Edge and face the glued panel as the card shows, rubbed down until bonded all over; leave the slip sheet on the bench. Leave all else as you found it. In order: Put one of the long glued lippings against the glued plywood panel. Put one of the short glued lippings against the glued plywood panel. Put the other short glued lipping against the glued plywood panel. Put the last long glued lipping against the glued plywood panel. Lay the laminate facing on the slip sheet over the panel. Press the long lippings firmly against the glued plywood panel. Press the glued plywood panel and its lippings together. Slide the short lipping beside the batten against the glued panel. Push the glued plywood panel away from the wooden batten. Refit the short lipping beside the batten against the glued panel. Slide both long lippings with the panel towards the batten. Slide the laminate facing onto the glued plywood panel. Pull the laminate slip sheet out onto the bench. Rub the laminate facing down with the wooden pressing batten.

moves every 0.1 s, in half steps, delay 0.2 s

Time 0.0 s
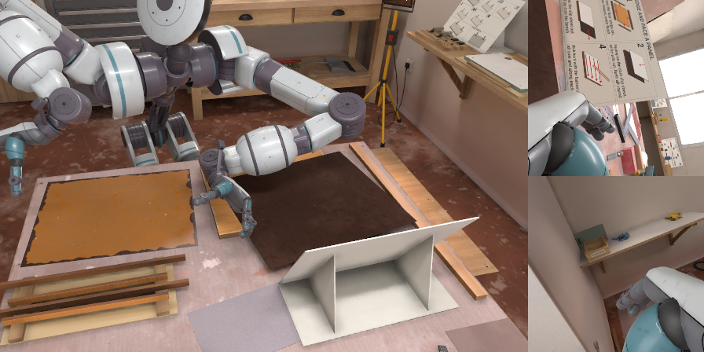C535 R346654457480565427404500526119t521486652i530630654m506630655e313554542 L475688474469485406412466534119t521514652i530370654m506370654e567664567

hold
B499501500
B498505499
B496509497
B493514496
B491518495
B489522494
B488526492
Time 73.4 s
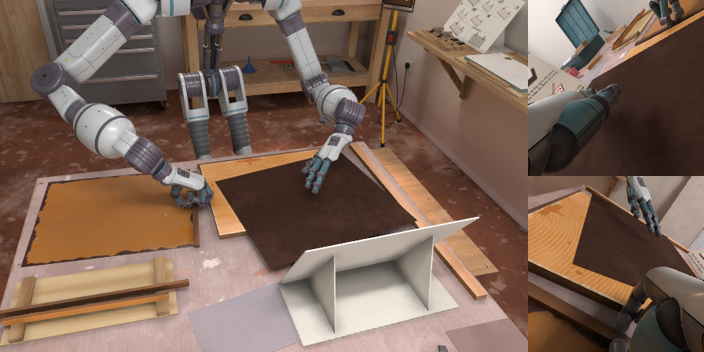C535 R449728531507600501599493509001t525545632i526578635m509555579e333653592 L556723561501597477551519584035t572372592i538323619m506310626e559699702

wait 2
R500498500t500505498i501494498m500501500
R500500500t500504499i501495498
R500504500t500503499i500496498
R500506500
R500508500t500502499i500497499
R500510500
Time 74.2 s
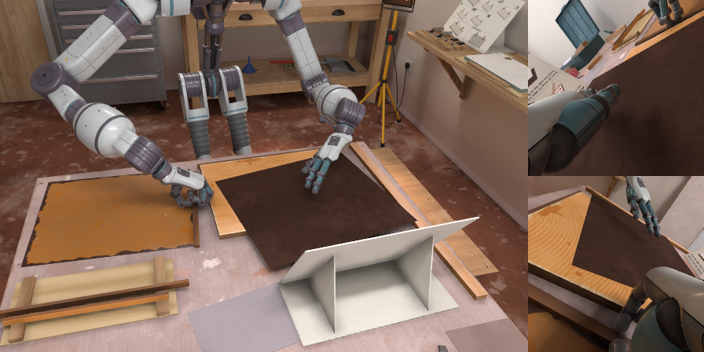C535 R449727531507600500599493509001t525545633i526578635m509556579e333653592 L556723561501597477551519584035t572372592i538323619m506310626e559699702

Rm500500501
Ri500498499
Rm500500502
hold
Rt500503499i500496499m500499502
Rt501508497i502492497m500499502
Rt502514494i503486494
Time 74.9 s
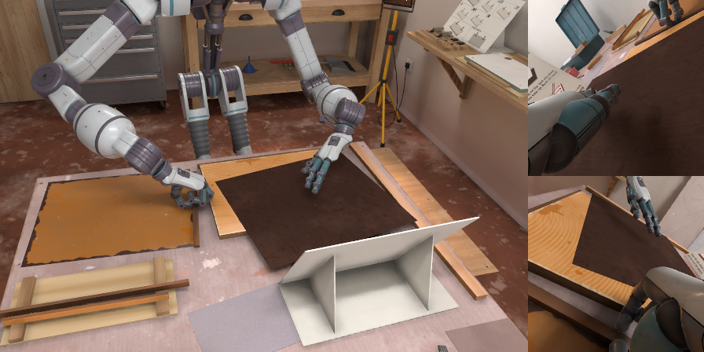C535 R449728531507600500599493509001t525545633i527578635m509555582e333653592 L556723561501597477551519584035t572372592i538323619m506310626e559699702

Rt502516492i503485492m500500499
Rm500501497
hold
hold
R498504501m500500499
R498502501
R500500500
R501498502
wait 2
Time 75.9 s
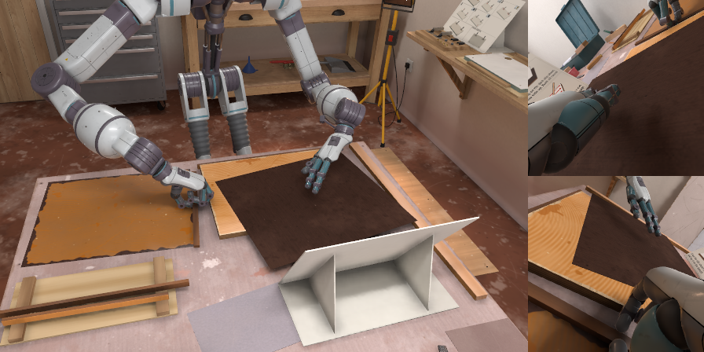C535 R449728531507600501599493509001t525545633i527578635m509556579e333653592 L556723560501597477551519584035t572372592i538323619m506310626e559699702

hold
R500496500
R500494500
hold
hold
R500492500
R500490500
R500488500t502516491i503483491
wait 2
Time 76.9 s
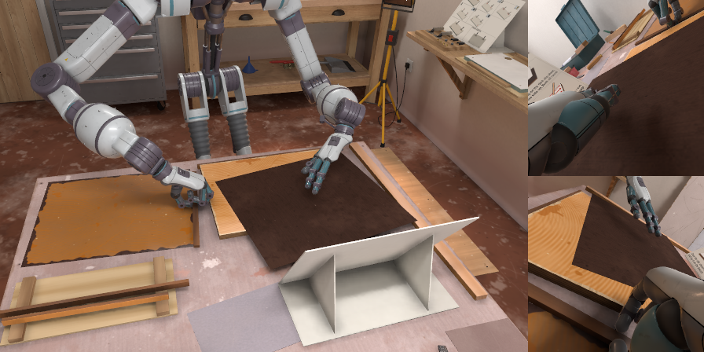C535 R449727531506600501599494509001t525546633i527578636m509556579e333653592 L556723560501597477551519584035t572372592i538323619m506310626e559699702

R500490500
hold
hold
R500500500
hold
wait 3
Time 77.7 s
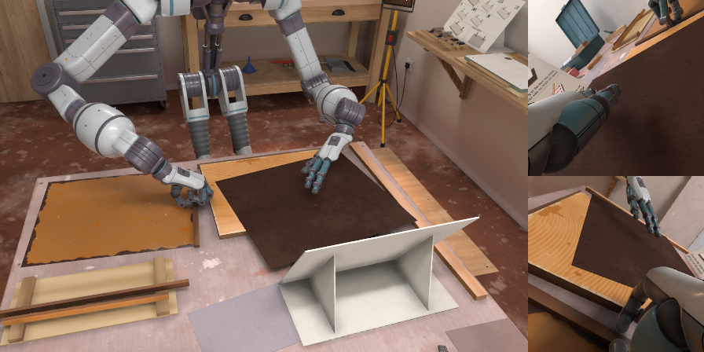C535 R449727531507600501599493509001t524546633i526577636m509556579e333653592 L556723561501597477551519584035t572372592i538323619m506310626e559699702

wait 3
Rt502516492i503484491
Rt501508496i501492496
Rt500499500i500499500
Ri500501500
Rt500499500
Rt500498500i500502500
Rt500495500i500503500m500499503
Rt500491500i499506499m500500507
Rt500492500i500504499m500500507
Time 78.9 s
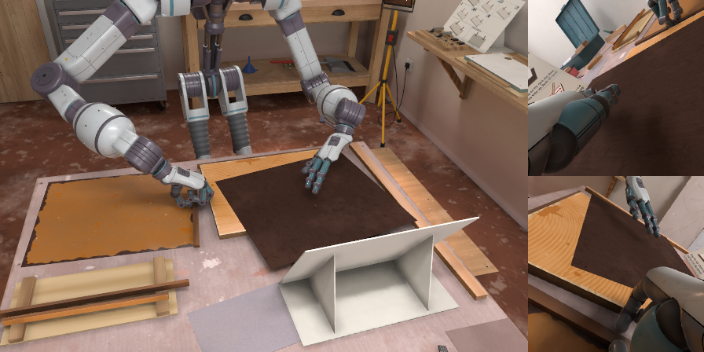C535 R449727531507600501599493509005t524542633i526580636m509555581e333653592 L556724561501597477551519584035t572372592i538323619m506310626e559699702

Ri500501499m500500508
Rm500500507
R500496500m500499506
R498490501
R497486495
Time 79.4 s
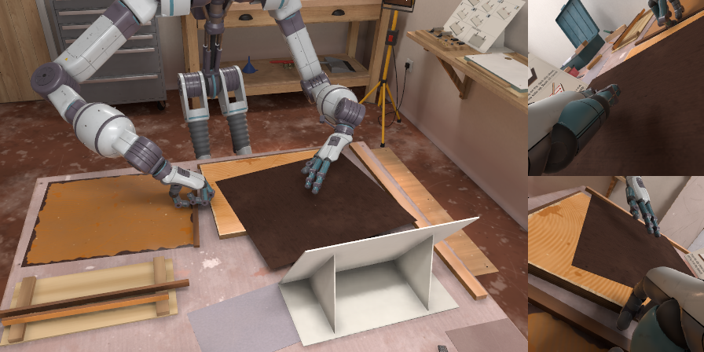C535 R449726531507600501599493509013t524535633i526582635m509554592e333653592 L556724561501597477551519584035t572372592i538323619m506310626e559699702

R498488488
R502492470
R508496448501500502500
R512500430
R514502420
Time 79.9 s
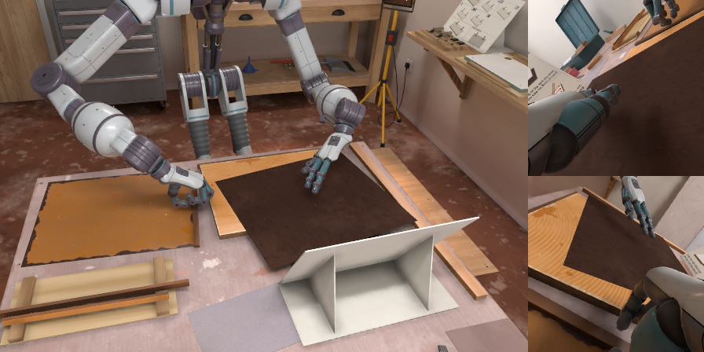C535 R449724524506600501599494509013t524535633i526582635m509554593e336654589 L556723561501597477551519584035t572372592i538323619m506310626e559699702

R513502418
R513500418
R513500418
R514502420
R513504432
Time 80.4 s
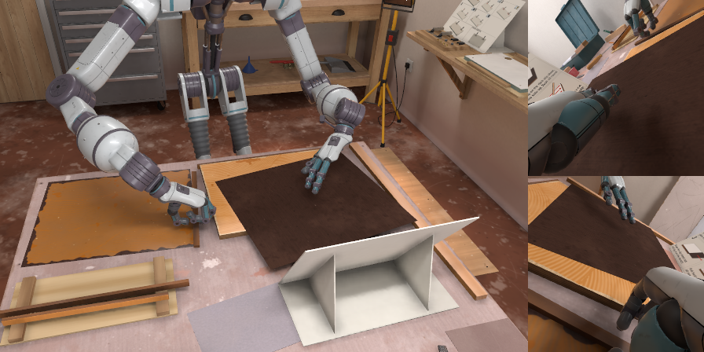C535 R453724502506600501599494510013t524535633i526582635m509554593e351659578 L556723561501597477551519584035t572372592i538323619m506310626e559699702

R509506450
R504508473
R502510490
R500512500498502501500
R500512500
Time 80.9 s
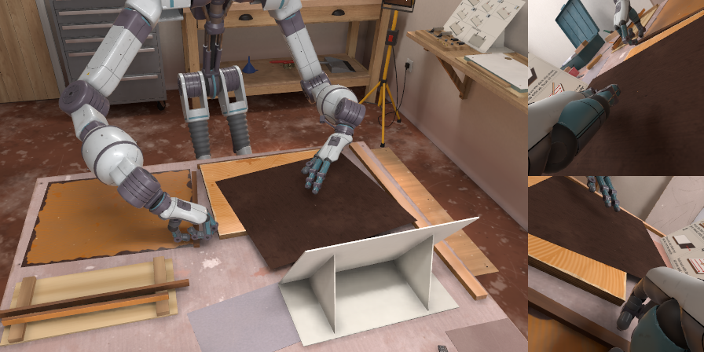C535 R455727491506600501599494509013t524535633i526582635m509554593e361660573 L556723561501597477551519584035t572372592i538323619m506310626e559699702

R500510500
R500508500
hold
hold
Rt500501500i500498500
Rt500504500i500495500
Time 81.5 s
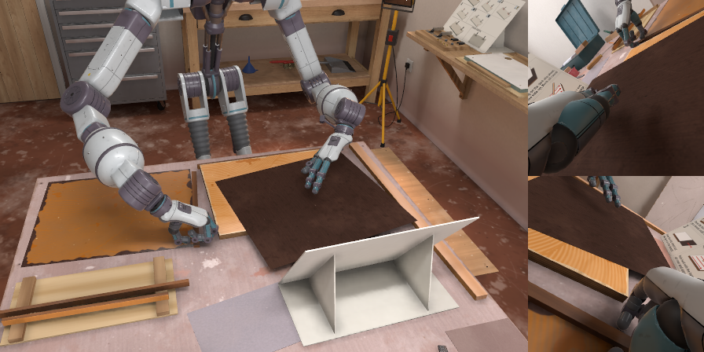C535 R455728491505600501599495509012t524535633i526582635m509554593e361661573 L556723561501597477551519584035t572372592i538323619m506310626e559699702

hold
Ri501495500
Ri500501500
Rt500501500
Rt500502500
Rt500503500
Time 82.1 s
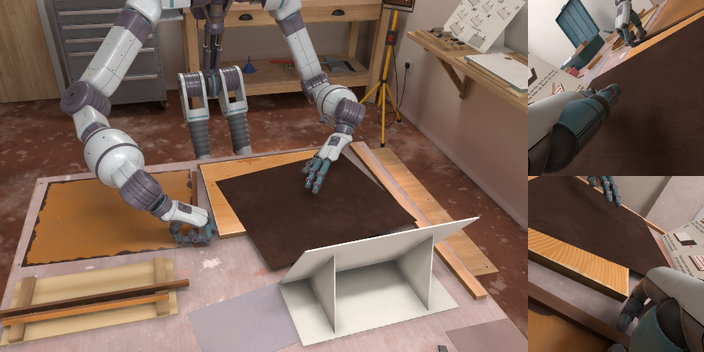C535 R455729491505600501599495509007t524539633i526579635m509554593e361661573 L557724561501597477551519584035t572372592i538323619m506310626e559699702

Rt500503501
Rt500503501
hold
Rt500502500
Rt500502500
Rt500503500
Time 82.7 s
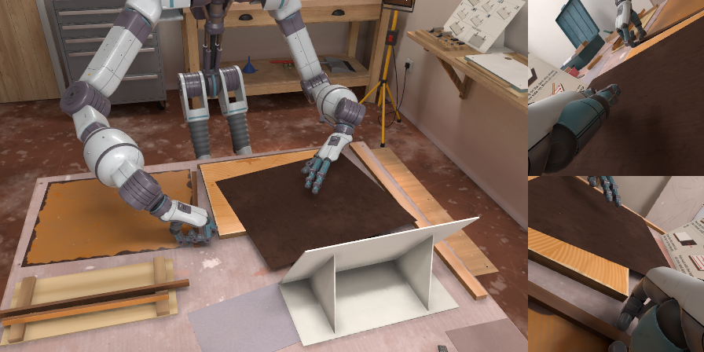C535 R455729491505600501599494509002t524544633i526579635m509554593e361661573 L556723561501597477551519584035t572372592i538323619m506310626e559699702

Rt500501499i500496499
Rt501507496i502490496m500500497
Rt502513493i503485493m500499496
Rt502514492i503486493
Rt502515492i503485493m500500496
Ri502485493m500500496
Rm500500496
Rm500500496
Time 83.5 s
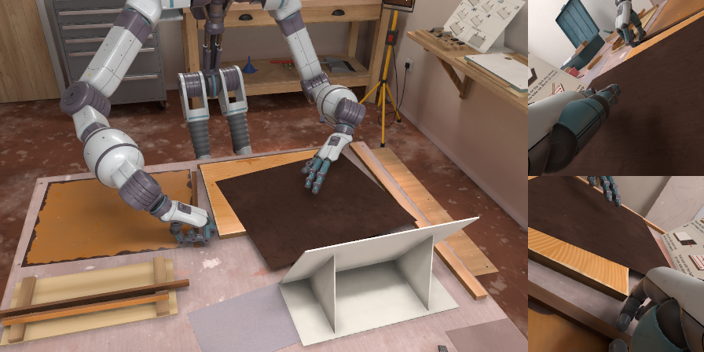C535 R455729490505600501599495509000t525545633i527577635m509554586e361661573 L556723561501597477551519584035t572372592i538323619m506310626e559699702

hold
Rm500500496
R500500500
R500498500
R500496500m500501498
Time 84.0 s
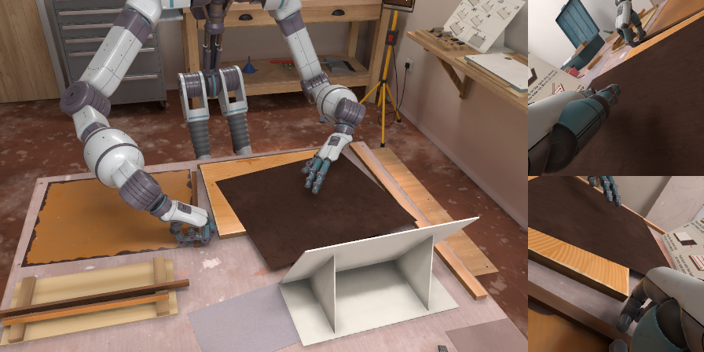C535 R455729491505600501599495509000t524545633i526577635m509554581e361661573 L556723561501597477551519584035t572372592i538323619m506310626e559699702

R500494500
R500492500
R500490500m500502499
hold
Rt502517491i503484492
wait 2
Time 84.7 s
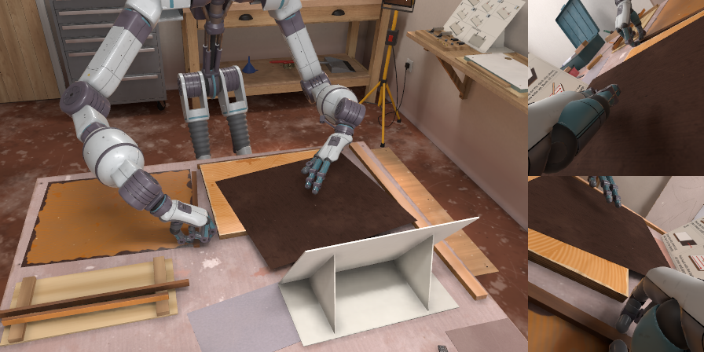C535 R455728491505600501599495509001t524545633i526577636m509556578e361660573 L557723560501597477551519584035t572372592i538323619m506310626e559699702

R500492500
R500490500
R500488500e497490495
Re497490495
hold
R500494500i504483490
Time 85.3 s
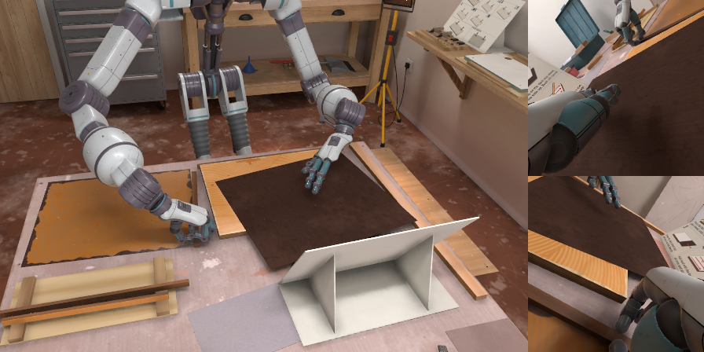C535 R455727490505600501599495509001t524545633i526577636m509556578e361659573 L557723560501597477551519584035t572372592i538323619m506310626e559699702

hold
hold
R501498502t501512493i501487492
R500502504t500504498i500496498
R499504503t500499500i499501500
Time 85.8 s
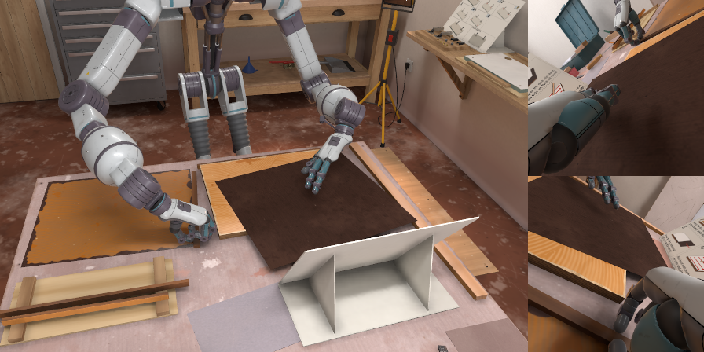C535 R455727490506600501599494508001t525545634i528577637m509556578e361659572 L556723560501597477551519584035t572372592i538323619m506310626e559699702

R501508502
R501510502t500499500i499502500
R499512503t500498500i500502500
Rt500497500i500504500
R500504500t500495500i500504500
